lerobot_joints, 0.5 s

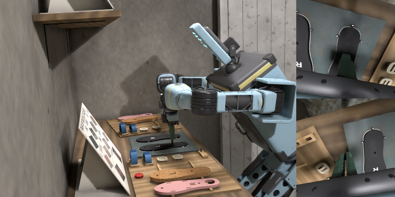R joints 121 46 -79 122 93 -99 76, 435 -184 73, 0 -1 -100, 0 100 -1, 6. L joints 131 21 -94 104 96 -87 83, 467 41 56, 0 0 -100, 0 100 0, 0. Torso joints 305. Base. Camera 793 1574 559, -14 -97 -19, -99 16 -6
{"right_j1.pos": 121.3, "right_j2.pos": 46.0, "right_j3.pos": -79.3, "right_j4.pos": 122.1, "right_j5.pos": 93.3, "right_j6.pos": -98.8, "right_j7.pos": 76.1, "right_grip.pos": 6, "left_j1.pos": 131.1, "left_j2.pos": 20.7, "left_j3.pos": -94.3, "left_j4.pos": 104.3, "left_j5.pos": 96.3, "left_j6.pos": -86.7, "left_j7.pos": 83.1, "left_grip.pos": 0, "t1.pos": 304.8, "forward.pos": 0.0, "left.pos": 0.0, "turn_left.pos": 0.0}

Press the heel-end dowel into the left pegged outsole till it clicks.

{"right_j1.pos": 121.1, "right_j2.pos": 45.1, "right_j3.pos": -79.3, "right_j4.pos": 121.7, "right_j5.pos": 93.1, "right_j6.pos": -98.6, "right_j7.pos": 76.3, "right_grip.pos": 0, "left_j1.pos": 130.5, "left_j2.pos": 20.7, "left_j3.pos": -94.6, "left_j4.pos": 104.2, "left_j5.pos": 95.7, "left_j6.pos": -86.3, "left_j7.pos": 83.0, "left_grip.pos": 0, "t1.pos": 304.7, "forward.pos": -0.1, "left.pos": 0.0, "turn_left.pos": 0.0}
